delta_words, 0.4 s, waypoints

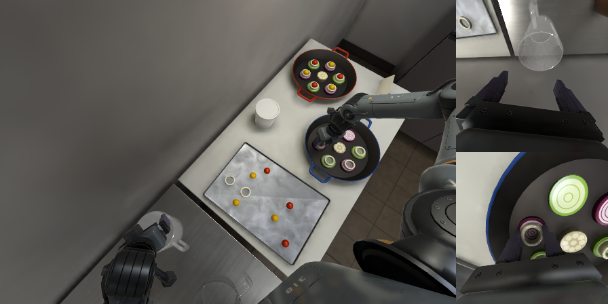R 426 862 384, 0 100 0, 98 0 18, 42. L -219 602 5, -24 91 34, -82 0 -58, 94. Base. Head -35 69. Camera 1894, 0 93 37, 100 0 0

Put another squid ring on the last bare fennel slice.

R right 0 tipaway 0 open 9 B500500500 E501500
